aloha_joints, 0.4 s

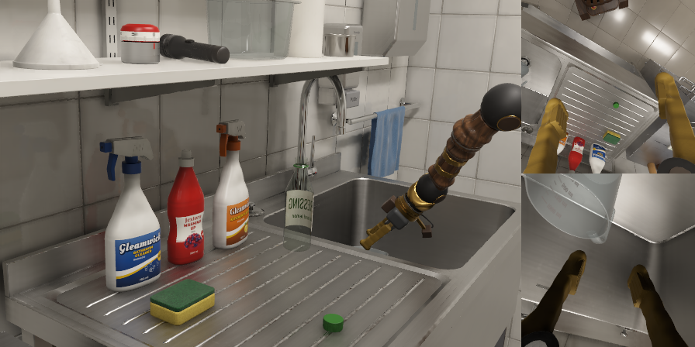R joints 106 5 -42 98 149 -31 -119, 494 -574 841, 51 -43 -75, 55 83 -10, 50. L joints 152 -15 34 37 -5 -111 34, 434 -8 1336, 0 0 -100, 0 100 0, 100. Torso joints 387. Camera 1030 750 1357, -18 -95 -25, -98 17 3
[2.650, -0.256, 0.593, 0.648, -0.095, -1.934, 0.601, 1.00, 1.853, 0.080, -0.734, 1.703, 2.599, -0.548, -2.085, 0.50, 0.387]

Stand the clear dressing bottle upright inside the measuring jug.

[2.650, -0.256, 0.593, 0.646, -0.095, -1.934, 0.601, 1.00, 2.112, -0.018, -0.750, 1.886, 2.513, -0.629, -2.119, 0.50, 0.387]
